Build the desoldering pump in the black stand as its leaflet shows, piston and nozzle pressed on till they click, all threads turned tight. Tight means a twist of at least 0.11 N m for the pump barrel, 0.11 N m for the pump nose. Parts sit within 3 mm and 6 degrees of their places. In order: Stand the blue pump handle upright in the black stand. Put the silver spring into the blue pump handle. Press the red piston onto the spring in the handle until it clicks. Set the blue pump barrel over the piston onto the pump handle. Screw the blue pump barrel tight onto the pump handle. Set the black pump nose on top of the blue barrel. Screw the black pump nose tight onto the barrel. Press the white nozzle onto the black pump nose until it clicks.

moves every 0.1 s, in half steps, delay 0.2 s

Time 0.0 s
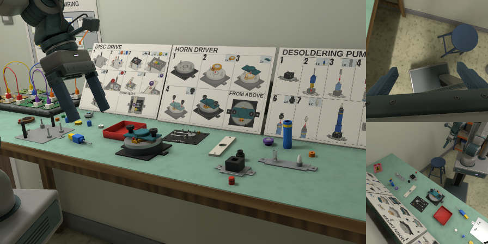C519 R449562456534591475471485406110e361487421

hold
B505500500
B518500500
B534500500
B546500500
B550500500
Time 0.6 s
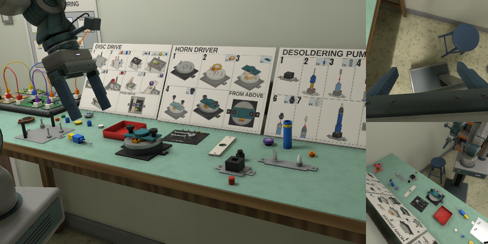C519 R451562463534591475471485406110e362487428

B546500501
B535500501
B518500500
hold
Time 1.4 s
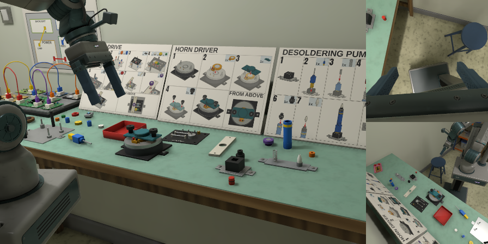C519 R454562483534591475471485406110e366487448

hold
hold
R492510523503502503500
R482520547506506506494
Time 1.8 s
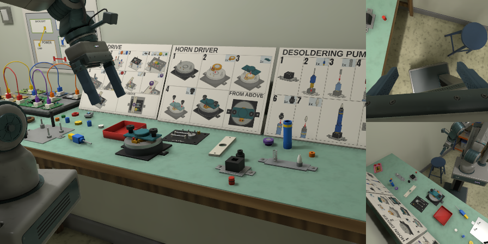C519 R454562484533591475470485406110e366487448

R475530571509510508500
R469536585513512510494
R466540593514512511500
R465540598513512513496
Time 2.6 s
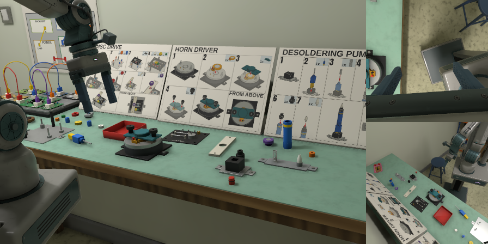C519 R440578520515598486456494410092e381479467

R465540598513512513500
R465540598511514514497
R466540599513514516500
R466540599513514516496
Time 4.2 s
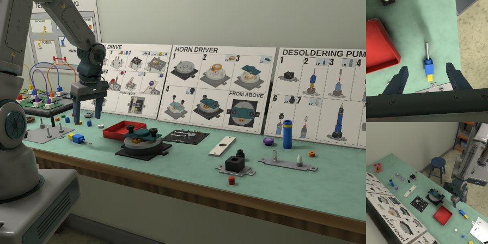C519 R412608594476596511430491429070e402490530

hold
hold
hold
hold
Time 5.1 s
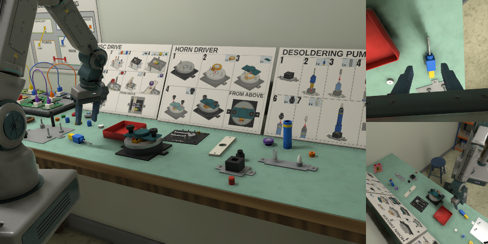C519 R408613597469593519430491429048e407492532

R469544514521502521500
R475536511517502517500
R483528509513502510500
R487524507508500506500
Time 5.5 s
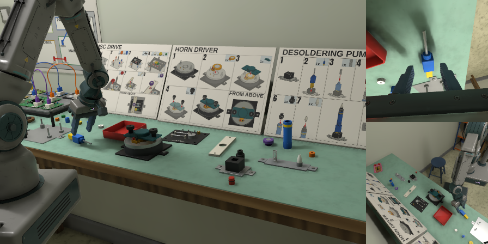C519 R402623600456584532430491429048e422499534

R490522504
R494514503
hold
hold
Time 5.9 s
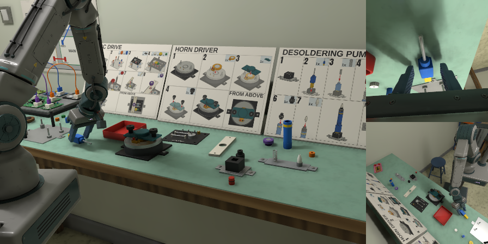C519 R400627601454581535431491428048e428504536

hold
R499500504
R496502507
R497502506
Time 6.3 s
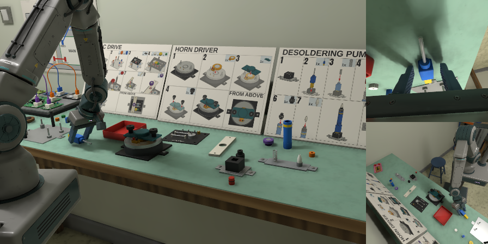C519 R399627602454581535431492428048e428504536

hold
hold
R500500500500500500460
R500500500500500500460
R500500500500500500460
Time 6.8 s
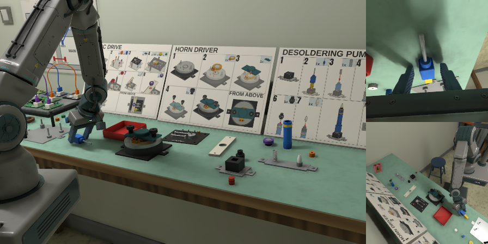C519 R399627603454581535431492428047e427504537

R500500500500500500490
R500496500500500500490
R503476500500500500490
R508456497499500499500
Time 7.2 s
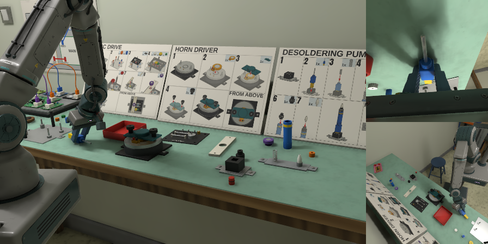C519 R399627603454581535431492428025e427504537

R525444489494498492500
R542442480490498484500
R562440472487498479500
R576438466486496475500
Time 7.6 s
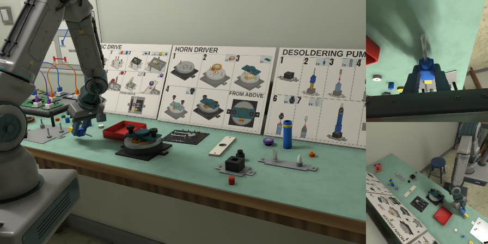C519 R403618601457584533431493428025e418495531

R582436463484496473500
R582438463483496475500
R582438463482496473500
R583438462482496473500
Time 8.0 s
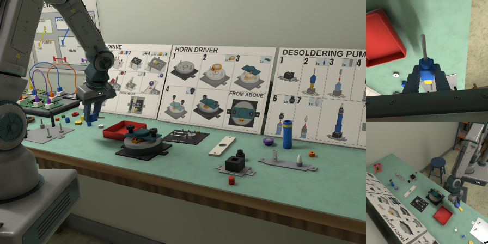C519 R419604594473594523432498427025e408488522

R582436460482496473500
R585436460482496473500
R588440460480494472500
R590448457480494472500
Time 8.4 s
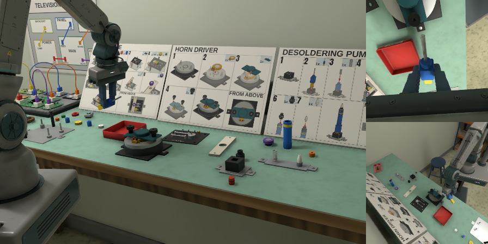C519 R437591585492599510433502425025e403484516

R593458455479496470500
R595470450479496470500
R595486448477494469500
R596498446476494470500
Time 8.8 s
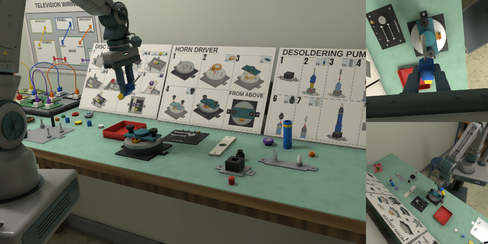C519 R459580575515599494437505422025e403484515

R595514445477496472500
R593528443477496472500
R589540445477494472500
R585546446479494473500
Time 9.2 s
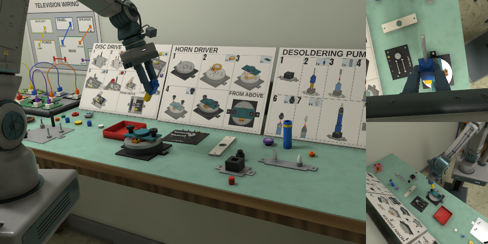C519 R479582563536591479440505420025e406486520

R582550446479496476500
R581552445479496476500e520540565
R582554446479496476500
R578552448479496476500
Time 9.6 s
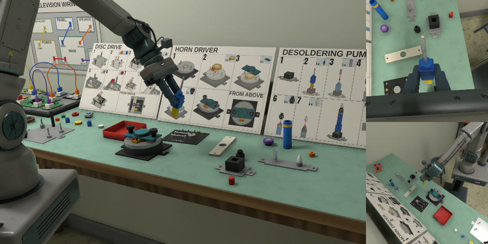C519 R498591552552578467443503418025e410492530

R575550450480496477500
R568544455482498479500
R552534465486498483500
R535524476490498490500
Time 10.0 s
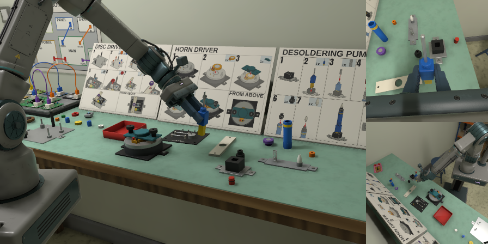C519 R514601542565563458445501416025e415505545

R517514486494498494500
R506506494
hold
hold
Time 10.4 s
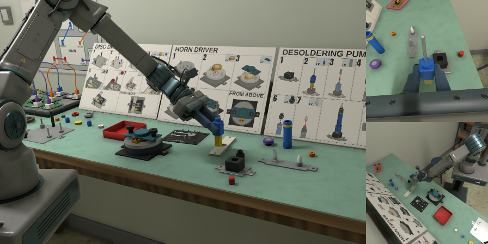C519 R519605538569557456446500416025e416511551

R511502480
R520502460
R524504450
R524504453497502500500
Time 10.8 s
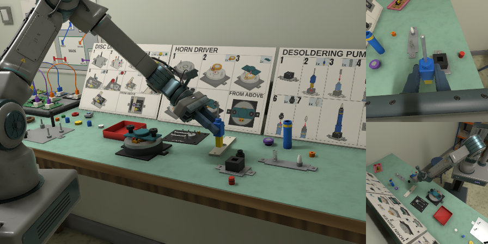C519 R521605534569557456446500416025e417511551

R521502459
R520502463
R515502467
R511502475499500499500
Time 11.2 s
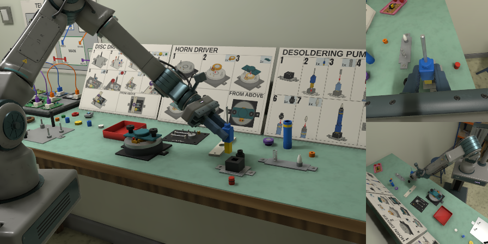C519 R526606525569557454445499416025e421513550

R507504484
R504508493
R501508496
R501508499
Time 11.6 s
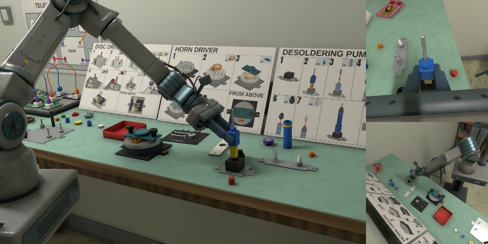C519 R528607522569556454446498416025e423515551

R500510500
R500514500
R499518501
R499526499
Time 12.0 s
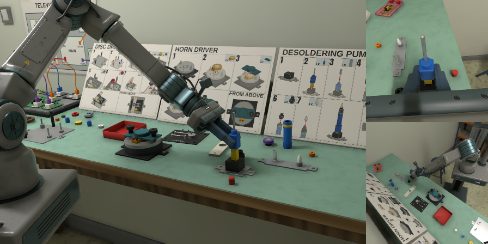C519 R528609521569556454446499416025e423517553

R501530496
R500522497
R500516497
R500512497
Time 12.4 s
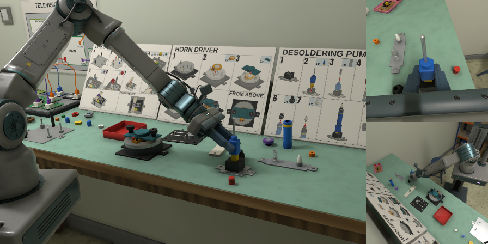C519 R528613522569556455446499416024e424521556

hold
hold
hold
R500502497500500500519
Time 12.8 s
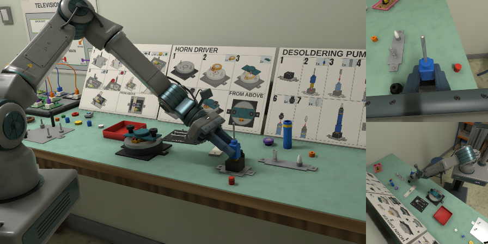C519 R528615522569556455446499416024e424523557

hold
hold
hold
R497496503
R487482510
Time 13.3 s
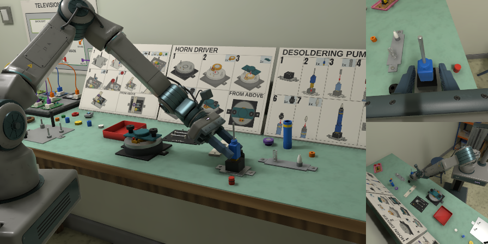C519 R528616521569556455446499416043e424523557

R473466518
R468450527500500500497
R472440531500500503500
R485430538503502506500
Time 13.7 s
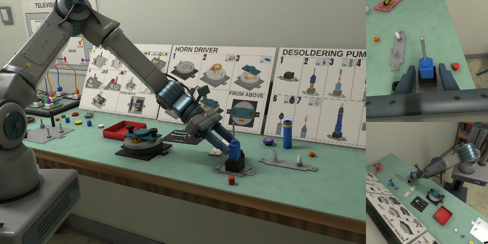C519 R524611524569556455446499416043e419516554

R503422542506502506500
R527428544507502510500
R548444540509502511497
R569490521510502513500
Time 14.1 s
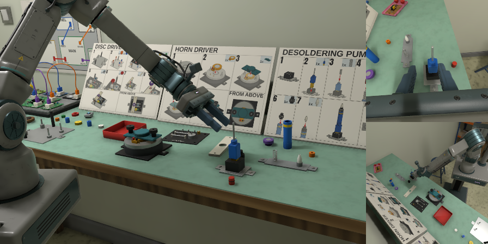C519 R522595532567560456445499416040e419503541

R581534504511502514500
R582562489510502513500
R576568483510502510500
R568568483509500508500
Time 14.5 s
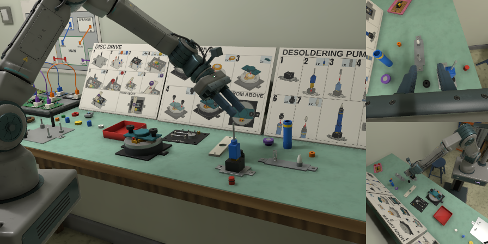C519 R537595536559570459443499418037e435508536

R561564484507500507500
R547552484506500506500
R533534490
R516516496503500500500
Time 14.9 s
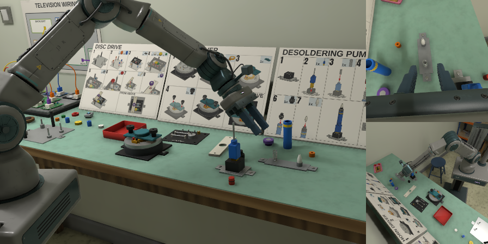C519 R551609533553576462442499418037e450519532

hold
hold
hold
R503518494
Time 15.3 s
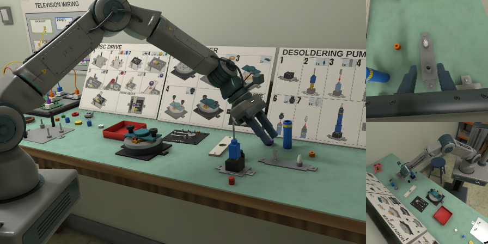C519 R554612532553577463443500418037e452521532

R506536492
R510542490
R510534490
R510526490
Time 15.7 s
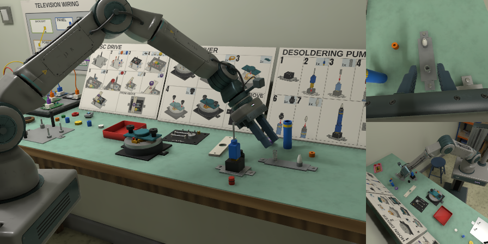C519 R555617531553576463443500418037e454525532

R508520491
R506510497
hold
R500500500
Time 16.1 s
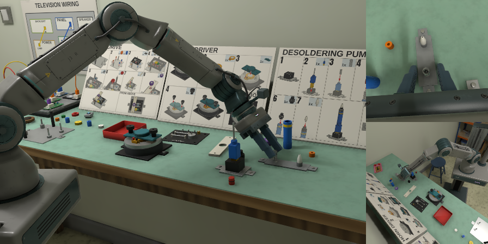C519 R557623529553576463443500418037e456528532

R500500500500500500471
R500502500
hold
hold
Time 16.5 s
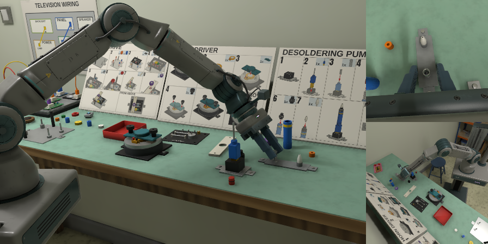C519 R557623529553576463443500418012e456528532

hold
R501500499500500500496
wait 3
R500476500
R497450503500498500500
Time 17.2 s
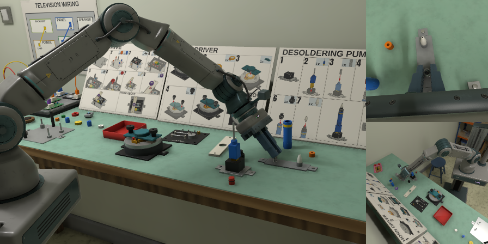C519 R557623529553576463443500418012e456528532

R489430509500494500500
R482422516501492501500
R475412526500488503500
R469404528499486501500
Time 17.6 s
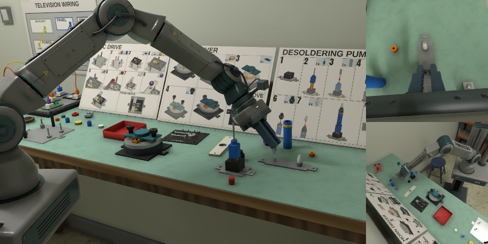C519 R556612530554576465445500416012e452519529

R459404524500482500500
R449410514500480500500
R431430493500480500500
R417456473500480500500
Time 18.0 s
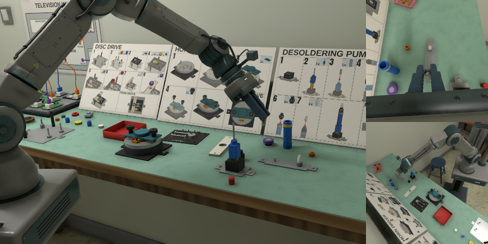C519 R548592535557577471455500411012e440503523

R416484459500480500500
R424502452501482501500
R441512461501488501500
R459512470499492501500
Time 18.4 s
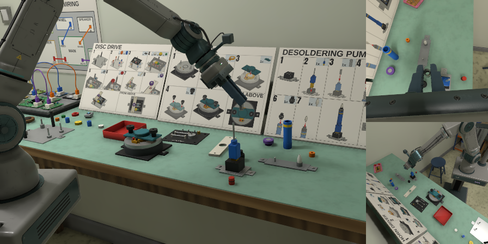C519 R531584528561576480469500405012e425490514

R480508486
hold
hold
hold
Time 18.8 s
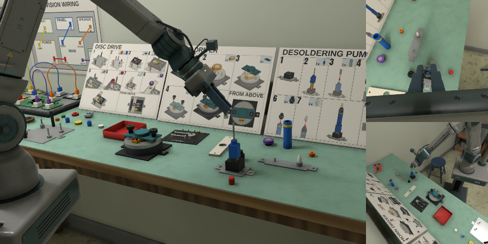C519 R524586523562577483475500403012e421488512

R508502494
R518502490
R521504490
R518504493
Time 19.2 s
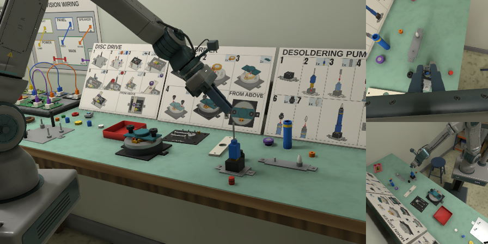C519 R527586522562577483474499403012e423488512

R511504494501500499500
R507508496
R503512497
R500518500
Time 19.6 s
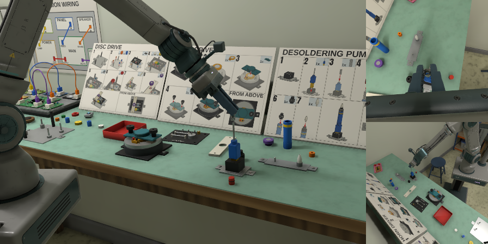C519 R529587521562577484474500403012e425490512

R499528501
R500536500
R500538500
R500536500
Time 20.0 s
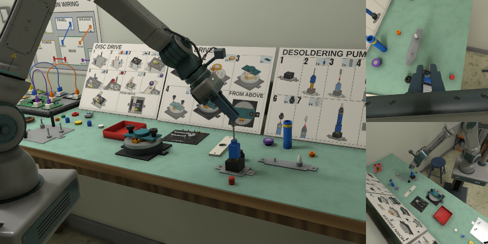C519 R529594521562577483474500403012e427492516

R499530499
R499524499
R500516500
R499508501
